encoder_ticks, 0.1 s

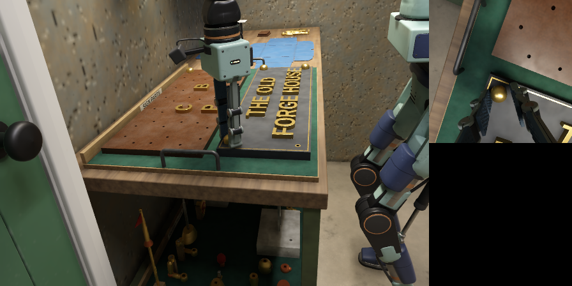R joints -66 67 -41 58 40 68 173, 473 482 903, 1 -1 -100, 60 -80 1, 33. Torso joints 396. Base. Camera 318 1087 1202, 26 -85 -46, -96 -25 -9
1298,2807,1581,2704,2501,2822,4013,33,396,0,0,2048

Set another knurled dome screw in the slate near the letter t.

1298,2807,1581,2703,2500,2823,4013,35,396,0,0,2048
